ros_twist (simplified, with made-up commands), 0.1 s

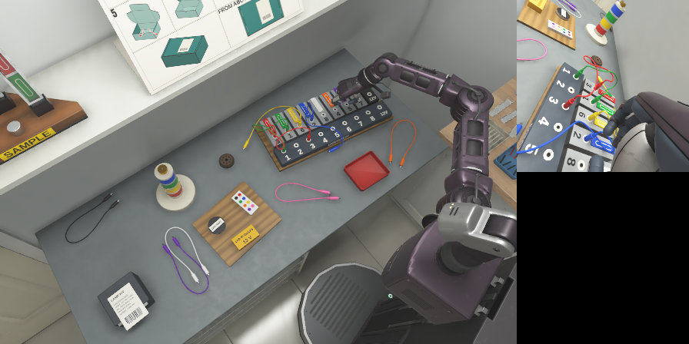R 514 -382 184, 4 -4 -100, 68 73 0, 15, tips 14 20 90, 14 59 91, 5 36 63, -8 34 55, -18 33 50. Base. Camera 244 375 1261, 28 -32 -91, -77 -64 -2

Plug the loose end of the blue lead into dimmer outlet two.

twist: {linear: {x: -0.043, y: 0.060, z: -0.207}, angular: {x: 0.55, y: 0.61, z: -0.05}}
gripper: {position: 0.015}
thumb: {thumb_x: 0.000, thumb_y: 0.000, thumb_z: 0.000}
index: {index_x: 0.000, index_y: 0.000, index_z: 0.000}
middle: {middle_x: 0.000, middle_y: 0.000, middle_z: 0.000}
ring: {ring_x: 0.000, ring_y: 0.000, ring_z: 0.000}
little: {little_x: 0.000, little_y: 0.000, little_z: 0.000}
cmd_vel: {linear: {x: 0.000, y: 0.000}, angular: {z: 0.00}}
